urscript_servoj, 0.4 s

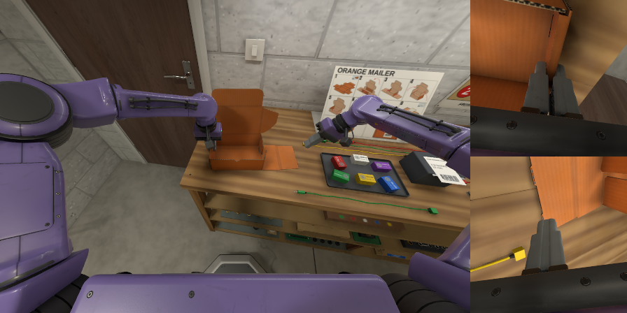R joints 119 59 47 84 -20 -75 28, 564 -302 79, 8 53 -84, 0 85 53, 0. L joints 126 16 43 88 -35 -69 68, 557 96 67, 9 0 -100, 0 100 0, 9. Torso joints 709. Base. Head 0 52. Camera 125 -1 558, 61 0 -79, 0 -100 0
servoj([2.0856, 1.0234, 0.8276, 1.4645, -0.3405, -1.3117, 0.4918]) # right
rq_move(255) # right
servoj([2.1927, 0.2766, 0.7537, 1.5366, -0.6069, -1.2001, 1.1862]) # left
rq_move(230) # left
set_torso([0.709])
set_base([0.000, 0.000, 0.0000])
set_head([-0.0006, 0.9090])

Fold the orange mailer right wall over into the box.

servoj([2.0716, 1.0339, 0.8310, 1.4537, -0.3287, -1.3103, 0.4661]) # right
servoj([2.1889, 0.2748, 0.7540, 1.5318, -0.6044, -1.2027, 1.1853]) # left
rq_move(235) # left
set_head([0.0012, 0.9071])
